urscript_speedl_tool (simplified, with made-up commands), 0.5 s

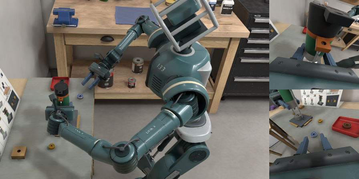R -176 927 1202, -58 43 -69, -76 1 65, 41. L -251 871 978, -8 34 94, 100 0 8, 58. Base. Camera 988, 4 61 79, 100 -7 0

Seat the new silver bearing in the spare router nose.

right: speedl(in_tool([-0.006, -0.002, 0.013, 0.00, 0.00, 0.00]), a=5)
right: rq_move(161)
left: speedl(in_tool([0.000, 0.000, 0.000, 0.00, 0.00, 0.00]), a=5)
left: rq_move(147)
set_base([0.000, 0.000, 0.000])
